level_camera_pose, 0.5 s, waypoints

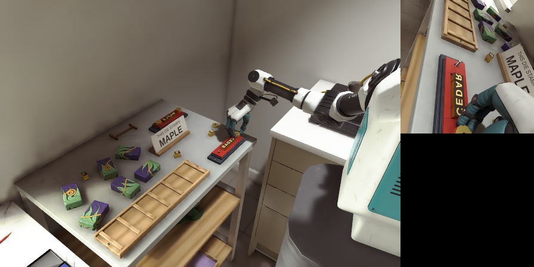R 181 749 1072, 0 100 -1, -88 0 -47, 21, tips 15 28 124, 24 64 125, 6 64 125, -10 40 65, -22 39 59. Base. Camera 1654, 2 58 82, 100 -4 0
R545687518500600499412500453021t500500500i500500500m500500500r500500500l500500500 B500500500

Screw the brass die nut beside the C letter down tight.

R545688518500600500402500517004t502518495i499492498m500493498r500500496l501501496 B500499500
